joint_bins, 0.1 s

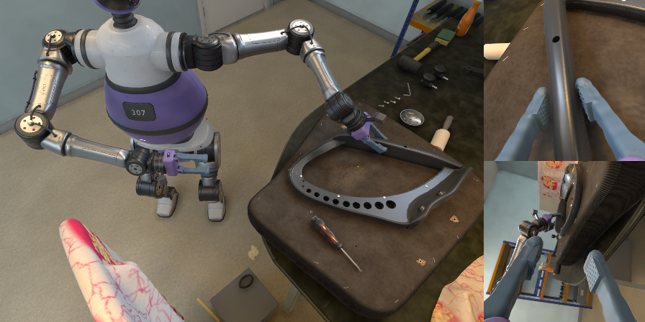R joints 78 -1 -106 85 -116 -15 105, 384 280 176, -5 100 -4, 0 -4 -100, 50. L joints 95 117 -103 96 -144 60 76, 240 855 160, 16 77 -62, 98 -21 -1, 28. Torso joints 267. Camera 941 490 983, -58 -9 -81, -11 99 -3

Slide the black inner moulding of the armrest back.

128 128 128 128 128 128 128 129 128 128 128 127 129 128 127 173 128
